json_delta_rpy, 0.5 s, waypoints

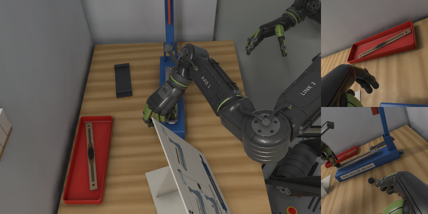R 273 78 133, -34 81 -48, 94 34 -10, 96, tips 15 -12 123, 21 106 124, 4 106 125, -13 107 122, -28 104 102. L 406 497 99, -2 0 -100, -35 -94 1, 53, tips -2 -14 122, 24 -82 125, 6 -82 125, -10 -40 66, -22 -39 60. Base. Camera 27 915 839, 42 -47 -78, -78 -63 -5

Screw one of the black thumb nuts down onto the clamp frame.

{"right": {"position": {"x": 3.6, "y": -1.5, "z": -1.0}, "rotation": {"roll": 0.0, "pitch": 0.1, "yaw": 0.0}, "thumb": {"thumb_x": -0.1, "thumb_y": 0.0, "thumb_z": 0.0}}, "left": {"position": {"x": -13.7, "y": -29.0, "z": 8.2}, "rotation": {"roll": 0.1, "pitch": -1.1, "yaw": 15.9}, "grip": 0.46, "thumb": {"thumb_x": 26.6, "thumb_y": -5.1, "thumb_z": 1.3}, "index": {"index_x": -0.1, "index_y": -0.4, "index_z": 0.0}, "ring": {"ring_x": -0.1, "ring_y": 0.7, "ring_z": -0.1}, "little": {"little_x": 0.1, "little_y": 0.0, "little_z": 0.1}}, "base": {"forward": 1.0, "left": -0.3, "turn_left": -0.2}}
